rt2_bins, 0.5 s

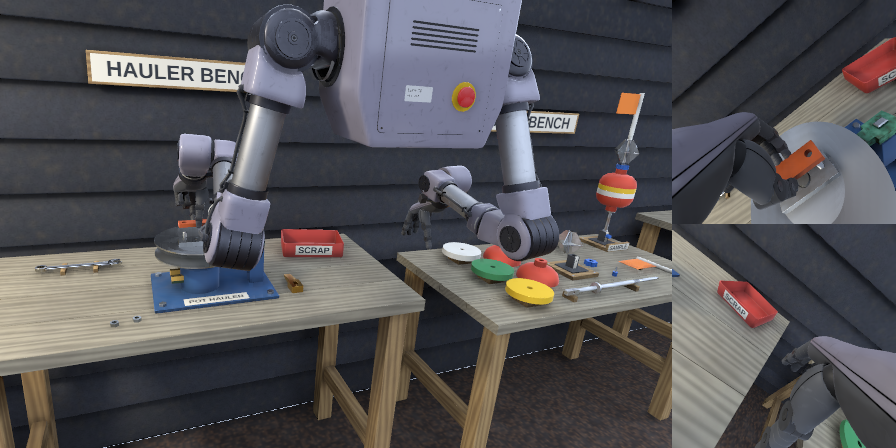R 330 -290 143, 0 0 -100, 100 0 0, 96, tips 15 -12 123, 26 105 124, 5 106 125, -16 106 122, -40 102 103. L 435 314 196, 0 0 -100, -100 3 0, 25, tips 15 -29 124, 22 -69 125, 5 -69 125, -12 -43 56, -28 -40 51. Base. Camera -737 455 580, 87 -39 -31, -39 -92 8

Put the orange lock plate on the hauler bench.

0 128 128 128 128 128 128 0 128 128 128 128 128 128 128 128 128 128 128 128 128 128 128 161 192 128 128 128 128 229 128 128 128 128 128 128 128 128 128 128 128 128 128 128 128 128 128 128
